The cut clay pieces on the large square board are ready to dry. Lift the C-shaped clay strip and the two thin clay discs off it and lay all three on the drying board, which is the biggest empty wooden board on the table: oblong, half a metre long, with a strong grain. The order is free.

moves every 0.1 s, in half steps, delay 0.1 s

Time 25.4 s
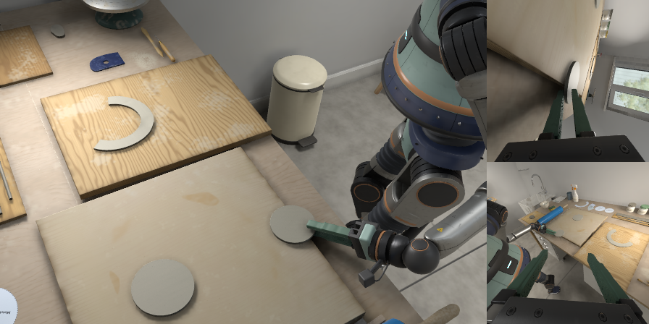C547 R543628545481551416410524536080e601649615 L548724411422537551458409502011e650688422

L500486500500500500497
L500486500
L500488498500500500497
hold
L502498500
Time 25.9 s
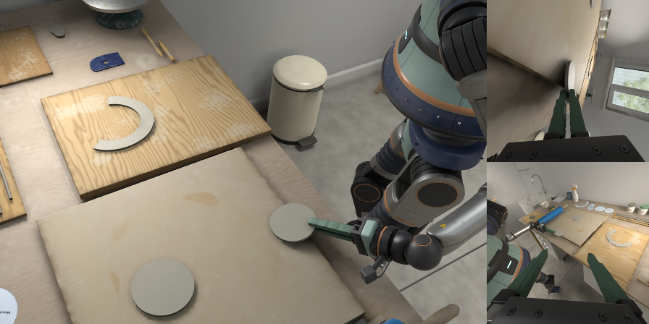C547 R543628545481551416410524536080e601649615 L548720410422537551458409502006e651687421

hold
hold
L497486505500500502506
L492470515501502502500
L482454531501504504500e500502502
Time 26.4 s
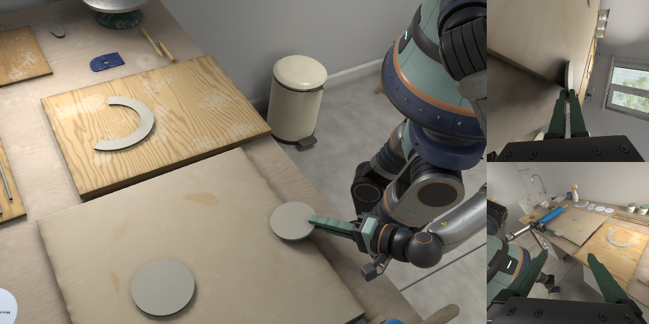C547 R543628545481551416410524536080e601649615 L548719411422537551458409503006e652686421

L469444550501508506500e493506502
L454448569500510508500
L446460579501512506500
L440472586499512506500
L437484590497512505500
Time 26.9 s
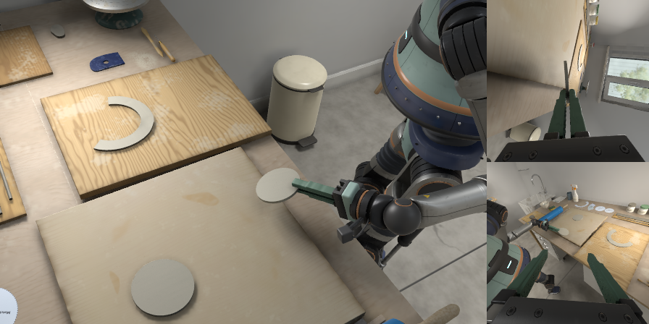C547 R543628545481551416410524536080e601649615 L537706428425533558464407506006e649688421

L437490590497512505500
L438494588497512503500
L437496590497512503500e430530508
L438500588495512503500e426530515
L439500590495512503500
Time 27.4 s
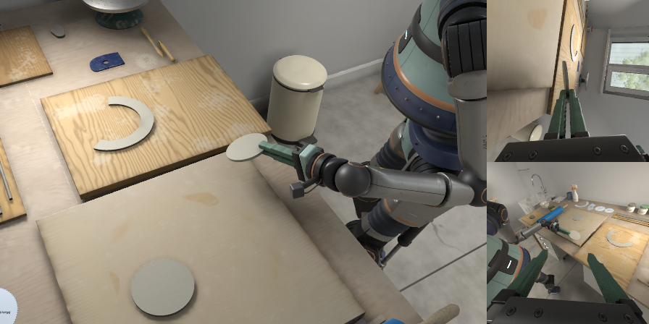C547 R543628545481552416410524536080e601649615 L519704453431532565468406513006e633696420

L439500590495510503500
L437500590498510501500
L438500588498508501500
L440500588498506501500
L439500590498506501500
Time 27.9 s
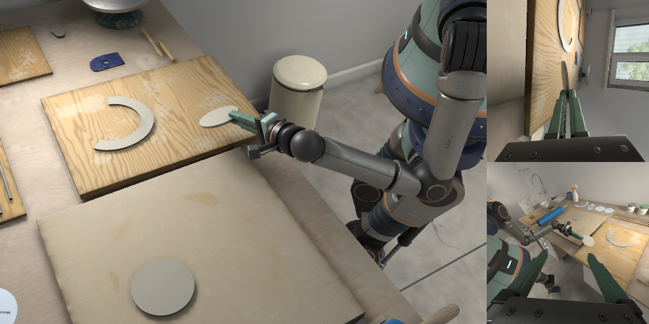C547 R543628545481552416410524536080e601649615 L504704475436533570471406518006e611701426

L437500590
L437502590498502500500
L439504590
L440508586499500498500
L439514590497500497500
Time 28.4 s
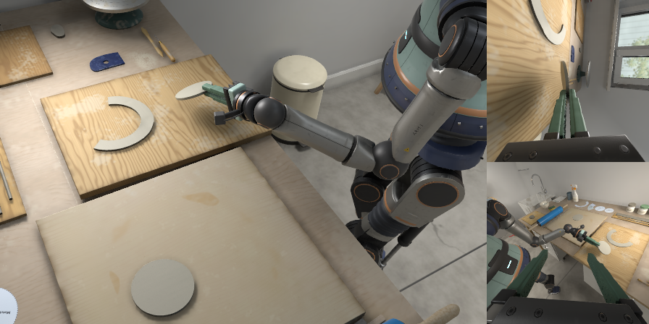C547 R543628545481552416410524536080e601649615 L485705502439534571472406521006e591701441

L442524585497500497500
L454534573497498497500
L466542558495498497510
L482544533495500497503
L494540515497500497505
